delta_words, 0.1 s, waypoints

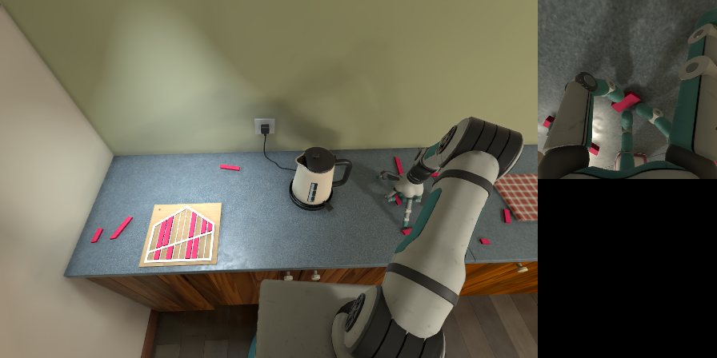R 525 896 546, -1 100 2, 98 0 22, 27, tips 0 -21 133, 112 -36 130, 12 18 133, -13 17 132, -113 -36 129. Base. Camera 905, 0 81 59, 100 0 0

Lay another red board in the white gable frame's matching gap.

R down 2 near 1 close 10t500505500i502499498m497495500r503496500l500500501 B500499500
